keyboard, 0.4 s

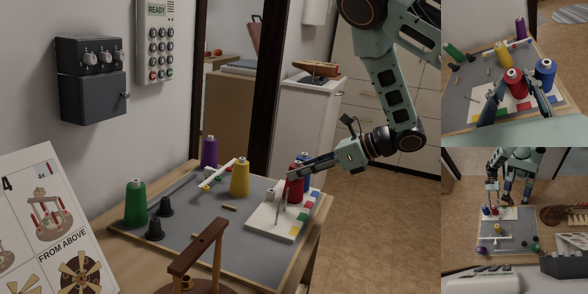R 238 384 885, -73 56 38, 47 1 88, 44. Base. Camera 499, 3 35 94, 100 -8 0

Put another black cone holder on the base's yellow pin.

> z11
